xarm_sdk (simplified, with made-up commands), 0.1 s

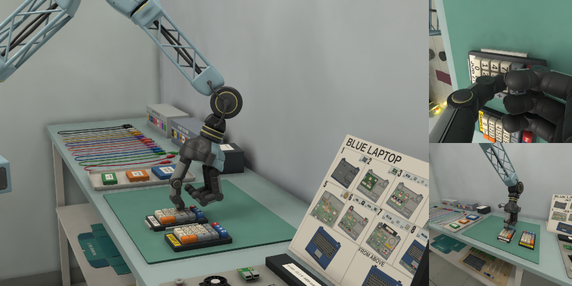R 535 -331 55, -42 11 -90, 87 -23 -43, 0, tips 0 -1 176, 30 14 132, 0 15 132, -30 14 132. Camera -206 -1581 561, 54 81 -24, 83 -56 -1
arm.set_servo_cartesian([534.9, -330.6, 54.6, -154.3, 0.0, 74.9])
arm.set_gripper_position(0)
arm.move_thumb(0.0, -1.2, 176.2)
arm.move_index(30.3, 13.7, 132.0)
arm.move_middle(0.0, 14.7, 132.1)
arm.move_ring(-30.3, 14.1, 132.2)

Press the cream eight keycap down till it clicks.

arm.set_servo_cartesian([534.4, -331.5, 59.4, -154.5, 0.0, 74.9])
arm.move_thumb(0.0, 3.8, 175.5)
arm.move_index(30.3, 13.8, 131.9)
arm.move_middle(0.0, 14.6, 132.0)
arm.move_ring(-30.3, 14.7, 132.5)
